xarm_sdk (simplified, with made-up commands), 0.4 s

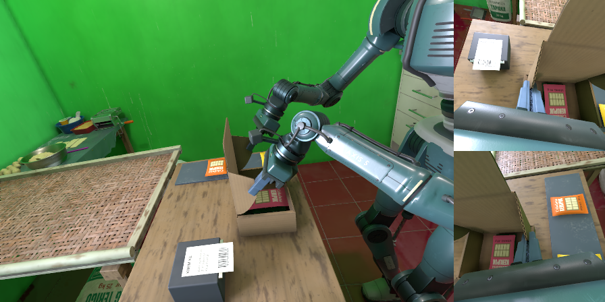R 546 -126 161, 64 9 -77, 14 -99 0, 2. L 551 109 163, 64 -12 -76, -19 -98 0, 2. Base. Camera 543 585 531, 10 -88 -46, -98 -2 -18
right.set_servo_cartesian([545.9, -125.8, 161.3, -179.8, -40.1, 7.9])
right.set_gripper_position(18)
left.set_servo_cartesian([550.9, 109.3, 163.2, -179.9, -40.6, -11.0])
left.set_gripper_position(18)
base.move(0.0, 0.0, 0.0)

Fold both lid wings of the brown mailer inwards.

right.set_servo_cartesian([526.6, -111.3, 143.6, -176.4, -54.7, -9.8])
right.set_gripper_position(27)
left.set_servo_cartesian([530.5, 96.1, 146.1, -183.5, -55.2, 7.2])
left.set_gripper_position(27)
